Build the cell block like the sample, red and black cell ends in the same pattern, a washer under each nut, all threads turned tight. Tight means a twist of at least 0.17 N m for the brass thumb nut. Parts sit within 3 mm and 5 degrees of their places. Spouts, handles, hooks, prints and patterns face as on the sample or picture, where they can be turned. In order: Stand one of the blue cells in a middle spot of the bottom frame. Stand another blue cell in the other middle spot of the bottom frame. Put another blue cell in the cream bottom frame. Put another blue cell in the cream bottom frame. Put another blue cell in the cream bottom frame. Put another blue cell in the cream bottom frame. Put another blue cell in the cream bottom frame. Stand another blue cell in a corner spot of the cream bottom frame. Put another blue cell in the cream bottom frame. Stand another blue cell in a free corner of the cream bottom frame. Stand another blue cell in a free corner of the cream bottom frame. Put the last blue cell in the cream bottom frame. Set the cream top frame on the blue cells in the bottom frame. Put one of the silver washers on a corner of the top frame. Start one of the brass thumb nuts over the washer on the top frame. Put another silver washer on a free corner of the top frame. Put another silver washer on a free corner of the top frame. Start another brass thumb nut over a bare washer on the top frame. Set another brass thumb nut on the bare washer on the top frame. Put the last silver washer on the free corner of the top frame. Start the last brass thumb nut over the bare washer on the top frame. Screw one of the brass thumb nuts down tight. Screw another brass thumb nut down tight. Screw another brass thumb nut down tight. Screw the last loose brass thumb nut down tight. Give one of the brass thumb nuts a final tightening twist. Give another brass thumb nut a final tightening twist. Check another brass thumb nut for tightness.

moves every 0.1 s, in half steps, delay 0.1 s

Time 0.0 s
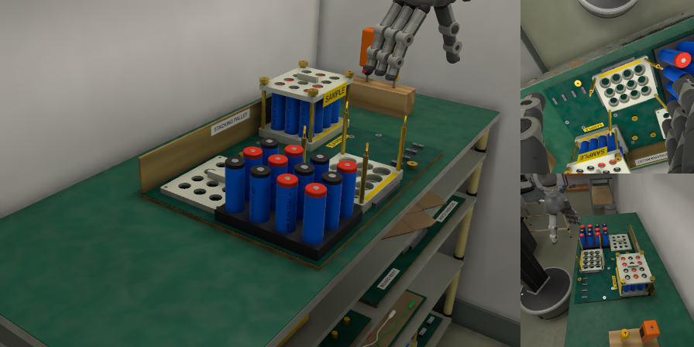C527 R577579531500600500413500451152t500408676i530590678m500590678r470590678e614445466

hold
B505500500
B518500500
B533500500
B545500501
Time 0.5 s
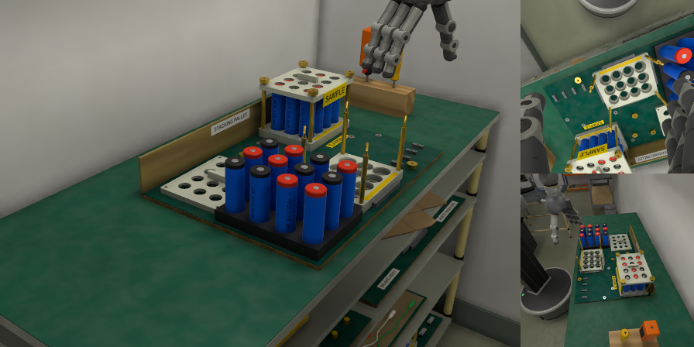C527 R574579537500600500413500451152t500408676i530590678m500590678r470590678e610445472

B549500501
B545500501
B534500500
B518500500
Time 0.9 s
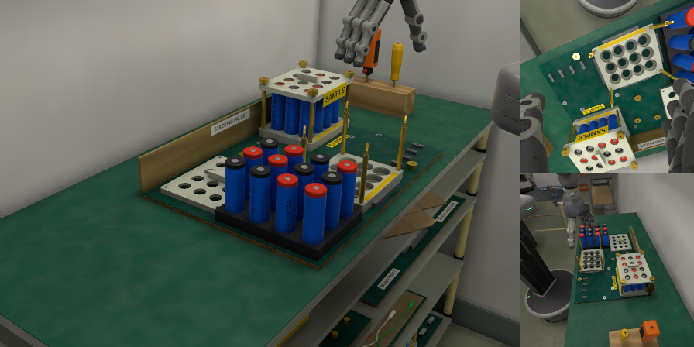C527 R564580553500600500413500450152t500408676i530590678m500590678r470590678e602445486

hold
hold
hold
hold
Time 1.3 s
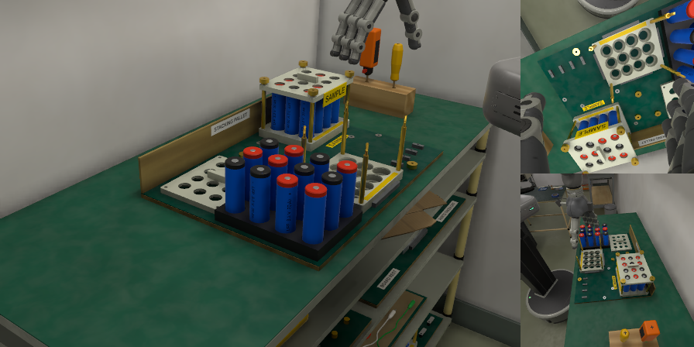C527 R564579555500600500413500450152t500408676i530590678m500590678r470590678e600445490

hold
hold
hold
R500506500
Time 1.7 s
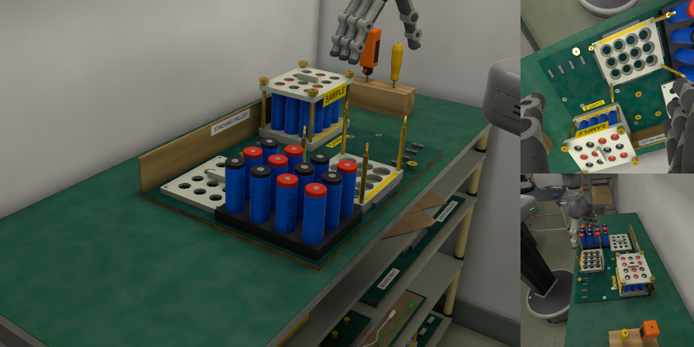C527 R563579555500600500413500450152t500408676i530590678m500590678r470590678e600445490

R500520500e500518500
R500536500e500536500
R500546500e499544502
R500548500e498544503
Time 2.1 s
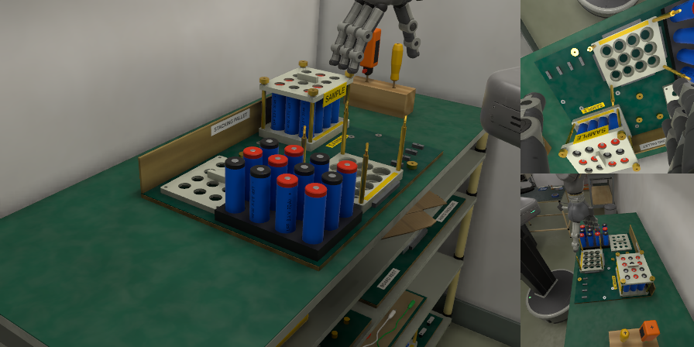C527 R563587555500600500413500450152t500408676i530590678m500590678r470590678e600452491

R500546500e499542502
R500542500e500542500
R500534500e502540497
R500522500e505532491
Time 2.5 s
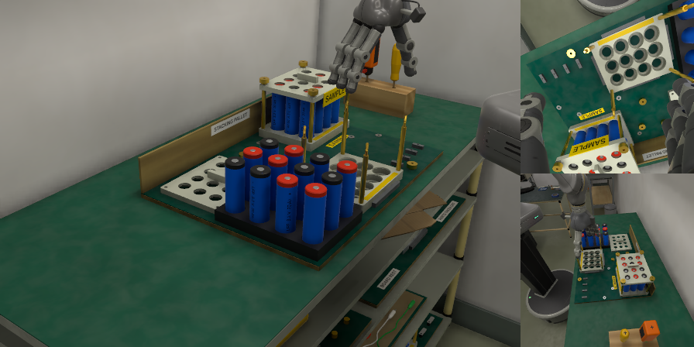C527 R563596555500600500413500450152t500408676i530590678m500590678r470590678e600461491

hold
hold
hold
hold
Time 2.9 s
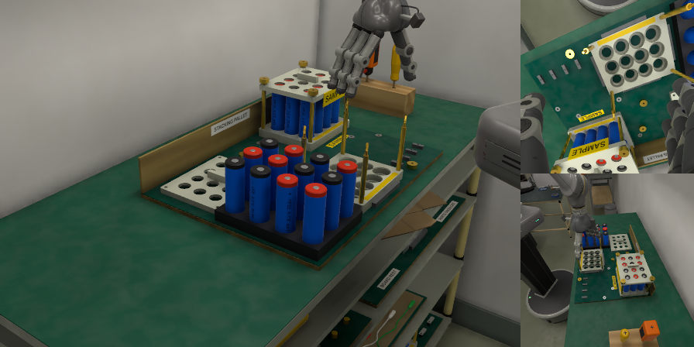C527 R563597555500600500413500450152t500408676i530590678m500590678r470590678e600463490

hold
Ri500502499r500502499
Ri500510495r500510495
Ri500520490r500520490
Ri500523487r500523487
Ri500525484r500525484
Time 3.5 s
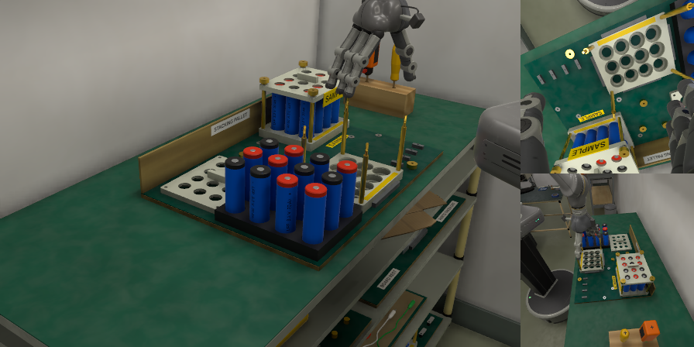C527 R563597555500600500413500450152t500408676i530603672m500590678r470603672e600463490

Ri500516489r500516489
Ri500511491r500511491
Ri500504496r500504496
hold
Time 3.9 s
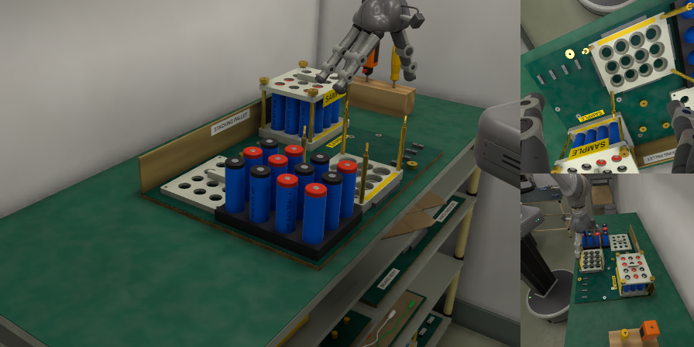C527 R563597555500600500413500450152t500407676i530623658m500590678r470623658e600463490

R497502493500496500500t500508500m500493500
R488504481500488500500t500512500m500488500
R473506463500478500500t500511500m500489500
R459510443499466502500t500509499m500490499
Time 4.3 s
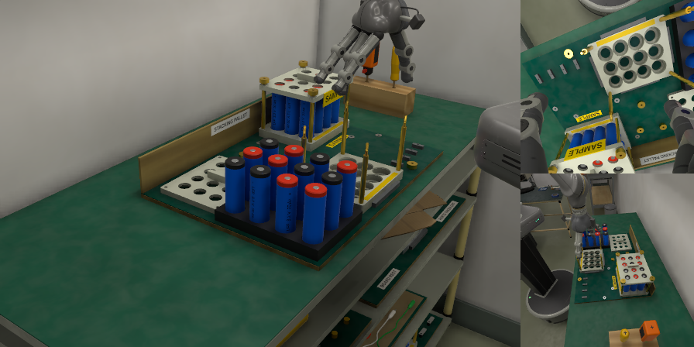C527 R561597552500600500416500445142t500416677i530624657m500581679r470624657e600463489

R450514428499458502500t500508499m500490499
R445516421500452500500t500507500m500489500
R441516419500450500500t500507500m500488500
R441516419497450501500t500507500m500488500
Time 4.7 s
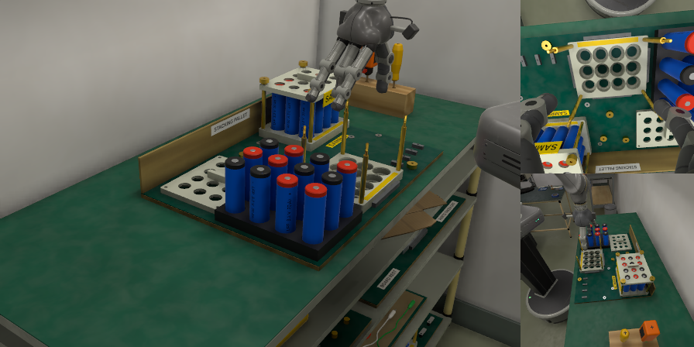C527 R550601537500600500439500421121t500425676i530624657m500569678r470624657e598462485

R441516419497450501500t500507500m500488500
R442516417497452501500t500508500m500488500
R442516417497452501500t500508499m500488500
R441516419499450502500t500509500m500488500
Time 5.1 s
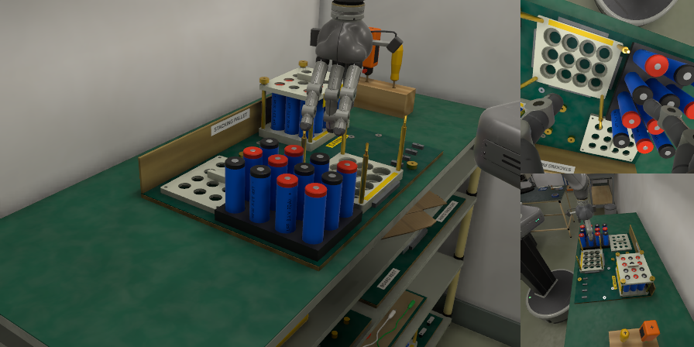C527 R537604518500600498473498404099t500432676i530624657m500554678r470624657e593463483

R444514422499452502500t500509500m500488500
R446514426497456501500t500510500m500488500
R455512438497462501500t500510500m500488500e471510494
R469508458497474501500t500510500m500495500e479506492
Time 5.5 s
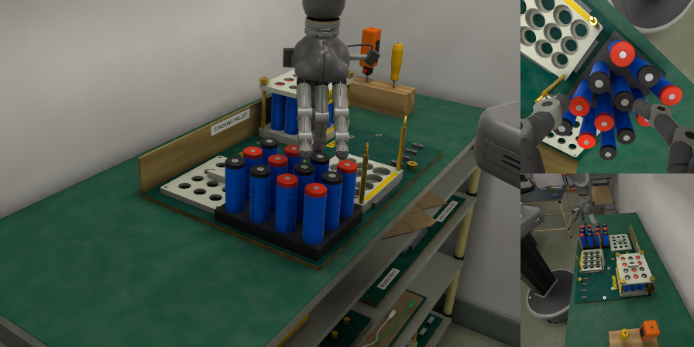C527 R525607502501600497508497400075t500442676i530624657m500541678r470624657e587465481

R482504475499486502500t500510500m500495500
R494502490499494502500t500511500m500497500
Rt500512500
Rt500512500m500498500
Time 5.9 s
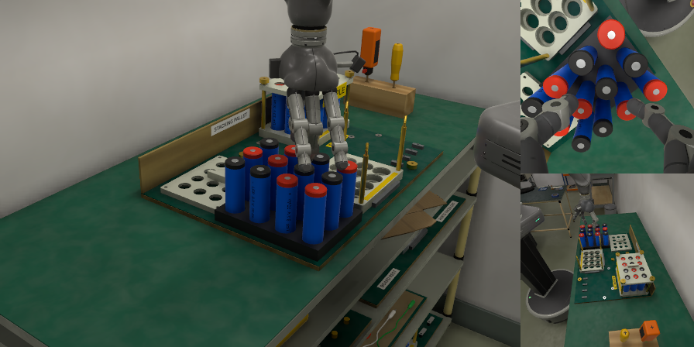C527 R522608497501600497519497402058t500454676i530624657m500535678r470624657e585466481

Rt500503499i500500501m500494499r500500501
Rt500510497i500495504m500482495r500495504
Rt500502500i500500501m500498500r500500501
Rt500510499i500497502m500491498r500497502
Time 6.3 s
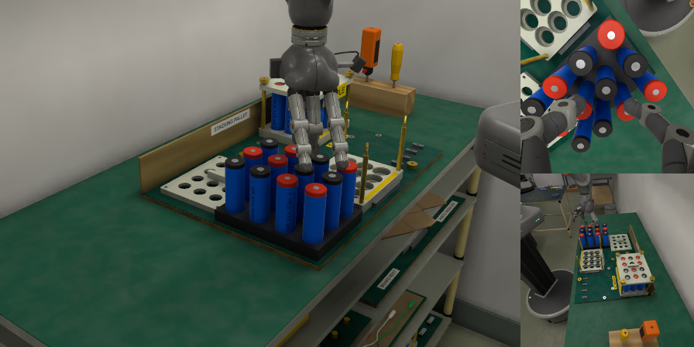C527 R522608497501600497518497402038t500463675i530622660m500524676r470622660e585466481

Rt500501501i500505496m500510502r500505496
hold
Ri500503497m500509502r500503497
Ri500505496r500505496
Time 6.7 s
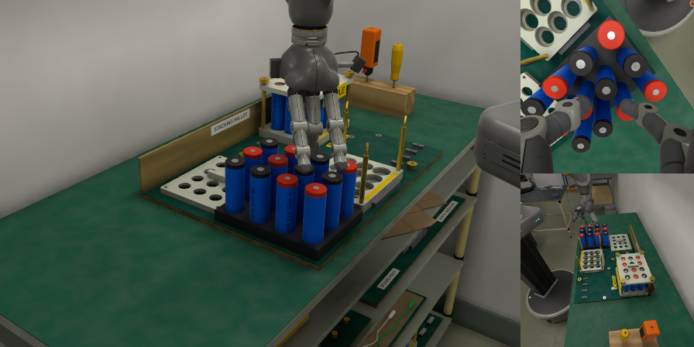C527 R522608497501600497518497402041t500466675i530622660m500530677r470622660e585466481

hold
R500506500
R502516501
R503530499i500502498r500502498
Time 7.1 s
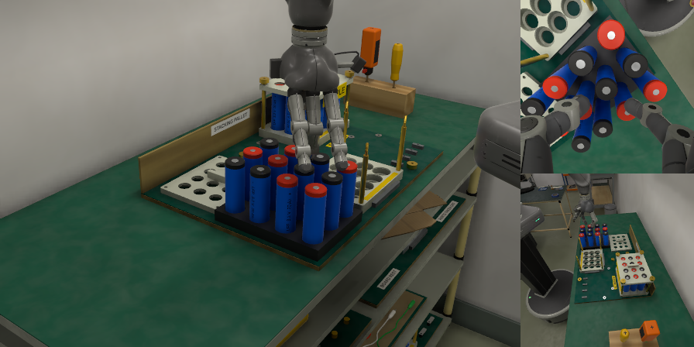C527 R522609497501600497518497402044t500465676i530624658m500533678r470624658e584466481

R503544499
R503546499
R502536501
R502522501t500504500i500502498m500495500r500502498
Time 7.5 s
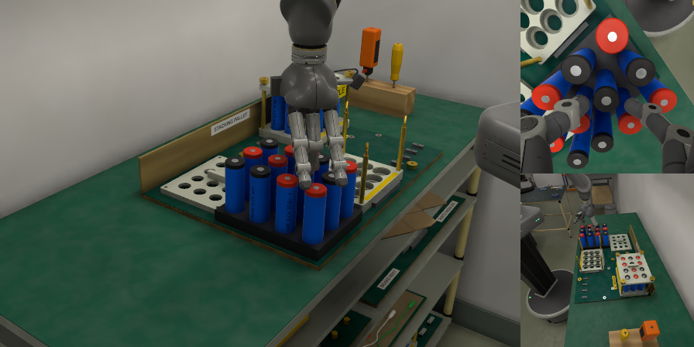C527 R522618497501600497518496402044t500465676i530623659m500533678r470623659e579470484

R502512501
R500504500t500504500m500495500
Rt500504500m500495500
Rt500504500m500495500
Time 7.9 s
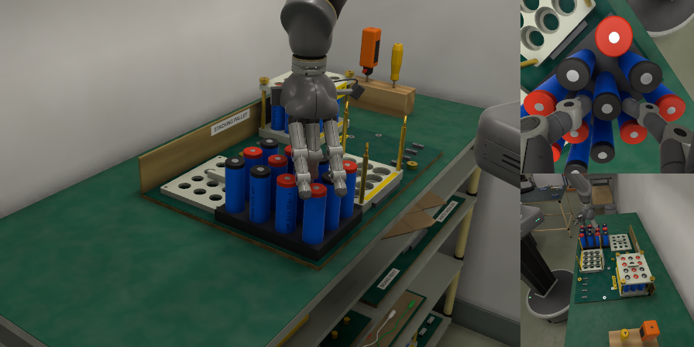C527 R523621497501600497518497402035t500469676i530622659m500527678r470622659e578471485

Rt500499500m500499500
Rt500509497i500501499m500486495r500501499
Rt500519493i500498502m500470487r500498502
Rt500529488i500494505m500459479r500494505
R500494500t500528489i500492507m500460480r500492507
R500482500t500528489i500491507r500491507
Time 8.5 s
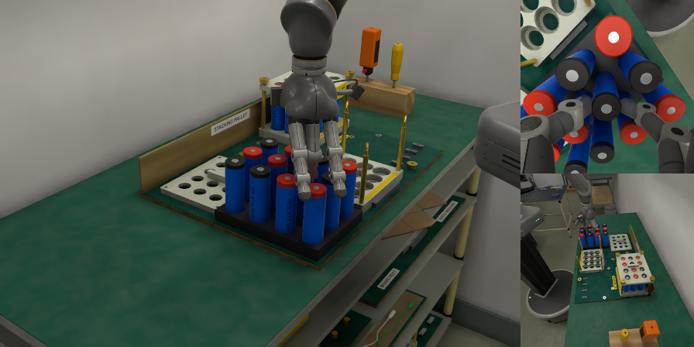C527 R523620497501600497518497402030t500471675i530617664m500525677r470617664e578471485

R500464500i500493505r500493505
R500446500i500495504r500495504
R502428501m500460480
R502412501
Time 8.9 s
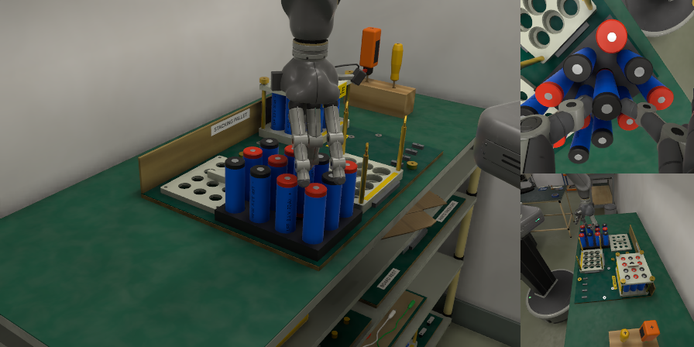C527 R523610497500600497518497402030t500471675i530609669m500525677r470609669e585466481

R502404504500504500500
R507402511500512500500
R518406525498528499500
R530418543498548499500
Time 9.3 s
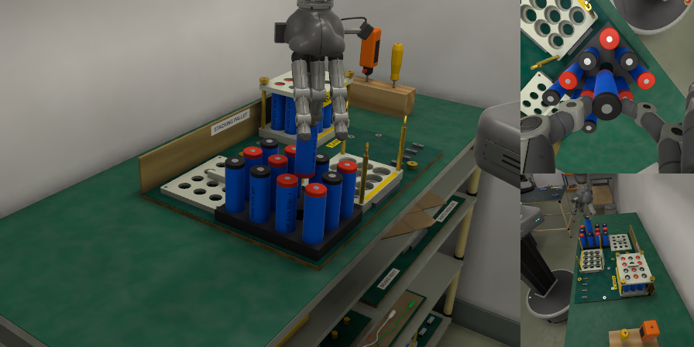C527 R525589500500600497508497400030t500471675i530607671m500525677r470607671e598459474

R541438560499566497500
R547462570501576498500
R548482573500580500500
R550496572500580500500
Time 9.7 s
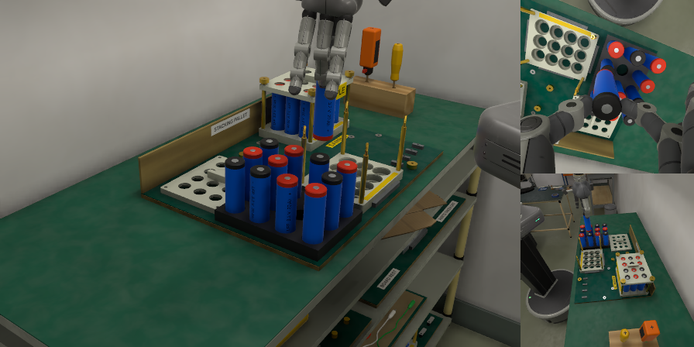C527 R534580514498600497454496411030t500471675i530607671m500525677r470607671e605456472

R550508572500578500500
R550522572500578500500
R547542565501574498500
R540566554501562498500
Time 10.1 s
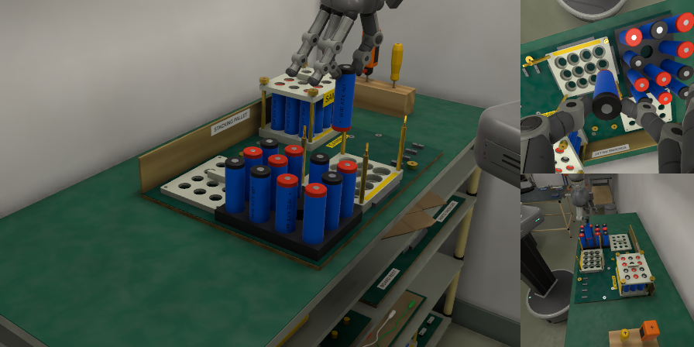C527 R545585529497600498412496452030t500471675i530606671m500525677r470607671e605457476

R527582537500544500500e460522539
R516588521500524500500
R507582509
R502568501502502501500
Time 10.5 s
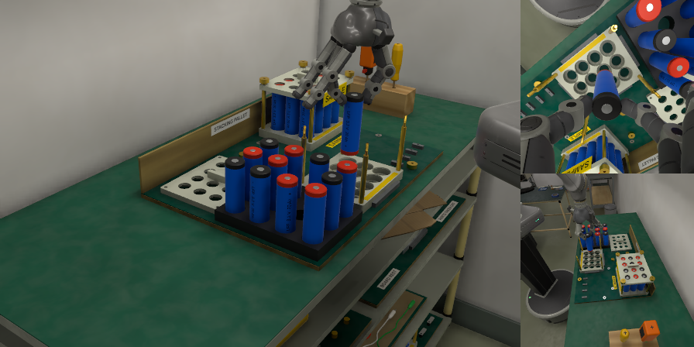C527 R549604535497600498404497473030t500472675i530606671m500525677r470606671e596463486

R499552497502500501500
R499534497
R500518500
hold
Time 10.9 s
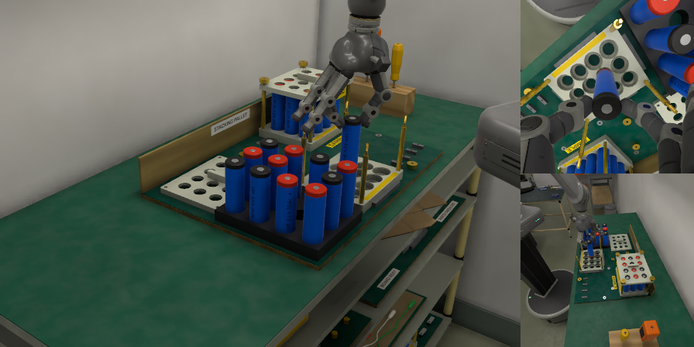C527 R549613535497600499404497474030t500472675i530606671m500525677r470606671e592466490

hold
hold
hold
R500508500
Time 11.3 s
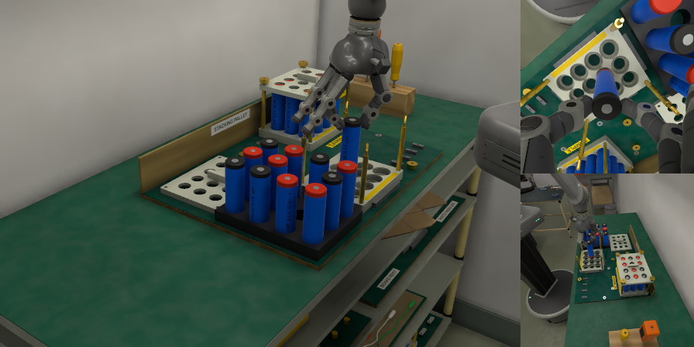C527 R549613535497600499404496473030t500472675i530606671m500525677r470606671e592466490

R500516500500498500500
R500520500
R500522500
R501520498
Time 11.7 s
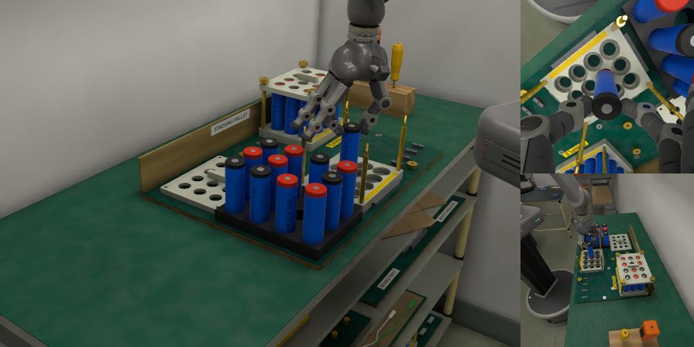C527 R549617535497600499404497473030t500471675i530606671m500525677r470606671e590468493

R500516500
R501510498
hold
hold
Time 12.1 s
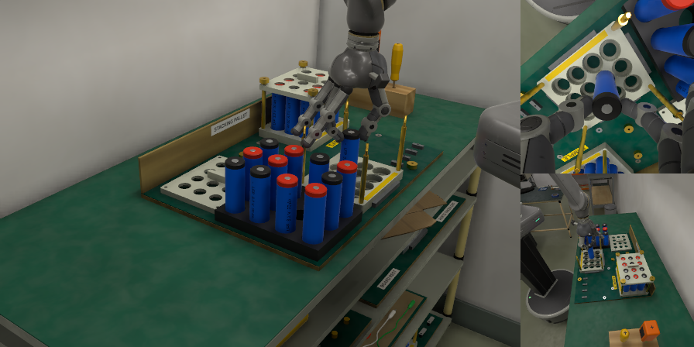C527 R549619535497600499404496473030t500472675i530606671m500525677r470606671e589469494

Rt500521493i500501499m500469487r500501499
R500500500t500507498m500489497
R500498500t500499500i500501500m500501500r500501500
Rt500498500m500502500
Rt500498500i500503498m500502500r500503498
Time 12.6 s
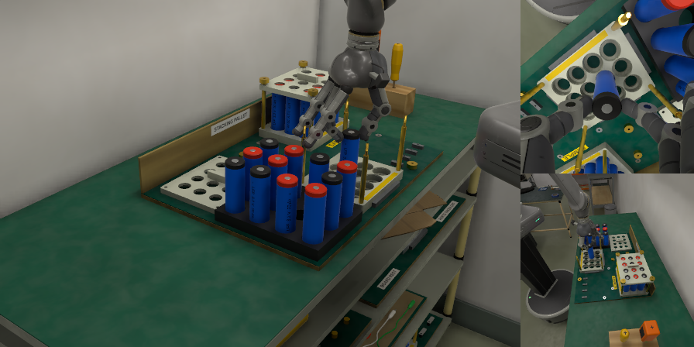C527 R549619535497600499404496473034t500470675i530605672m500527678r470605672e589469494

hold
R500498500t500497500i500500501m500503500r500500501
R500486500t500496500m500502500
R499468497t500497500i500499500r500499500
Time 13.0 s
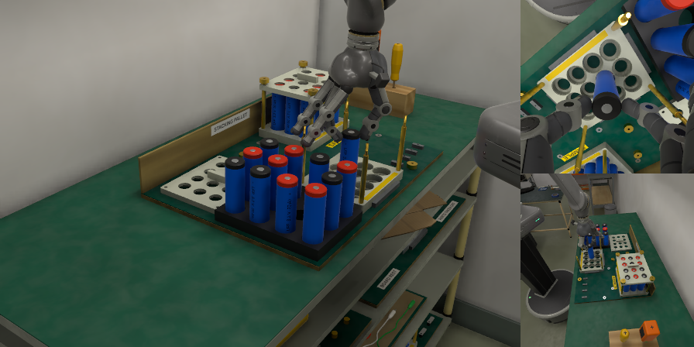C527 R549618535497600499404496473039t500467675i530607671m500530678r470606671e590468493

R497444493t500499500i500508494m500503500r500508494
R490432485i500508495r500512492
R472450460t500499500i500517488
R456476434i500511492r500516488
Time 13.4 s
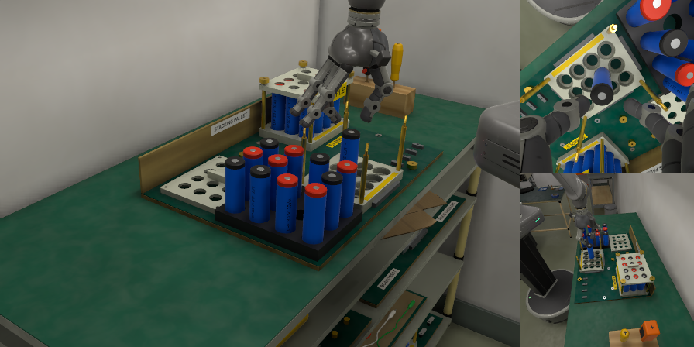C527 R547607533496600499404496473043t500466675i530609669m500532678r470609669e594464487

R444492422r500511491
R443498420i500507494r500509493
R445500421
R445500421r500505496
